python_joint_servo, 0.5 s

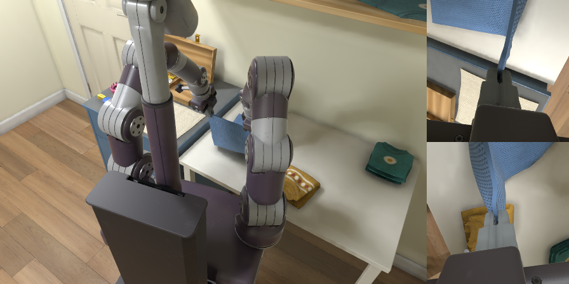R joints -22 11 6 123 -30 25 -30, 431 -92 992, 36 -8 -93, 91 -20 37, 3. L joints -10 2 29 102 2 24 -94, 478 115 993, 36 -7 -93, -91 19 -37, 4. Torso joints 665. Base. Camera -436 -242 1751, 69 26 -68, 35 -94 0
right.servo_j([-0.383, 0.187, 0.108, 2.147, -0.530, 0.432, -0.519])
right.gripper.move(0.003)
left.servo_j([-0.168, 0.037, 0.511, 1.784, 0.030, 0.425, -1.637])
left.gripper.move(0.004)
torso.move(0.665)
base.move(0.000, 0.000, 0.000)

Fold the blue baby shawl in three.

right.servo_j([-0.385, 0.185, 0.109, 2.149, -0.535, 0.432, -0.512])
right.gripper.move(0.000)
left.servo_j([-0.168, 0.035, 0.511, 1.786, 0.030, 0.425, -1.637])
left.gripper.move(0.007)
